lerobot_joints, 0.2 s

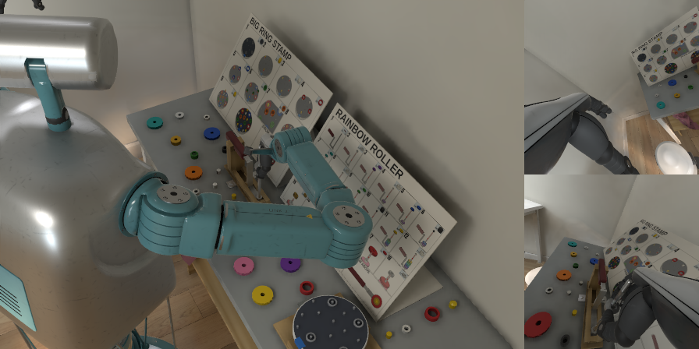R joints 77 54 -83 111 75 -44 28, 473 -133 927, -18 26 -95, 83 56 0, 11, tips 17 29 106, 17 65 108, 6 44 67. L joints 75 111 -32 118 106 -82 16, 329 462 1211, 0 0 -100, -100 0 0, 96, tips 15 12 123, 21 -106 124, 4 -106 125. Torso joints 310. Base. Camera -367 -725 1975, 57 39 -72, 58 -82 1
{"right_j1.pos": 76.6, "right_j2.pos": 54.1, "right_j3.pos": -83.5, "right_j4.pos": 110.5, "right_j5.pos": 75.3, "right_j6.pos": -44.3, "right_j7.pos": 28.4, "right_grip.pos": 11, "right_thumb_x.pos": 17.4, "right_thumb_y.pos": 28.8, "right_thumb_z.pos": 105.7, "right_index_x.pos": 17.5, "right_index_y.pos": 65.0, "right_index_z.pos": 107.6, "right_middle_x.pos": 6.3, "right_middle_y.pos": 43.6, "right_middle_z.pos": 67.4, "left_j1.pos": 75.3, "left_j2.pos": 110.7, "left_j3.pos": -32.4, "left_j4.pos": 118.3, "left_j5.pos": 105.9, "left_j6.pos": -82.1, "left_j7.pos": 16.1, "left_grip.pos": 100, "left_thumb_x.pos": 15.1, "left_thumb_y.pos": 12.0, "left_thumb_z.pos": 123.1, "left_index_x.pos": 21.2, "left_index_y.pos": -105.6, "left_index_z.pos": 124.2, "left_middle_x.pos": 4.1, "left_middle_y.pos": -106.2, "left_middle_z.pos": 125.3, "t1.pos": 309.7, "forward.pos": 0.0, "left.pos": 0.0, "turn_left.pos": 0.0}

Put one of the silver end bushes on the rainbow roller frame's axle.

{"right_j1.pos": 72.4, "right_j2.pos": 52.7, "right_j3.pos": -85.5, "right_j4.pos": 107.4, "right_j5.pos": 71.7, "right_j6.pos": -39.5, "right_j7.pos": 27.5, "right_grip.pos": 8, "right_thumb_x.pos": 16.9, "right_thumb_y.pos": 30.2, "right_thumb_z.pos": 104.9, "right_index_x.pos": 17.8, "right_index_y.pos": 62.0, "right_index_z.pos": 106.5, "right_middle_x.pos": 6.3, "right_middle_y.pos": 43.6, "right_middle_z.pos": 67.0, "left_j1.pos": 75.2, "left_j2.pos": 110.7, "left_j3.pos": -32.2, "left_j4.pos": 118.2, "left_j5.pos": 105.9, "left_j6.pos": -82.2, "left_j7.pos": 16.2, "left_grip.pos": 100, "left_thumb_x.pos": 15.1, "left_thumb_y.pos": 12.0, "left_thumb_z.pos": 123.1, "left_index_x.pos": 21.2, "left_index_y.pos": -105.6, "left_index_z.pos": 124.2, "left_middle_x.pos": 4.1, "left_middle_y.pos": -106.2, "left_middle_z.pos": 125.3, "t1.pos": 309.4, "forward.pos": -0.1, "left.pos": 0.0, "turn_left.pos": 0.0}
